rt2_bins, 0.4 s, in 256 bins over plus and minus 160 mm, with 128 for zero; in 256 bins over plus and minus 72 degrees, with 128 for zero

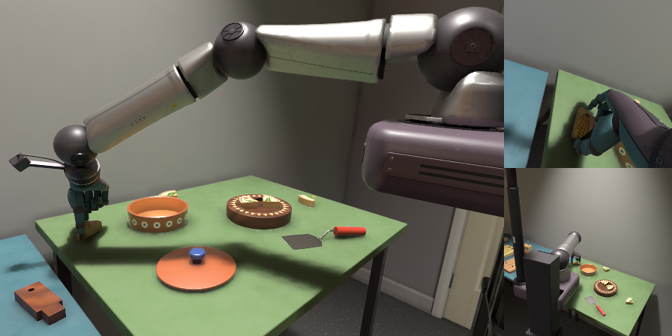R 743 179 30, 1 -1 -100, 79 -62 2, 45, tips 15 6 124, 15 88 126, 6 44 74, -10 40 66, -22 39 59. Base. Camera 64 567 354, 50 -83 -24, -85 -53 7

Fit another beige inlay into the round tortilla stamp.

0 129 128 127 128 128 128 149 128 127 128 128 128 127 128 127 127 128 128 128 128 128 128 128 128 128
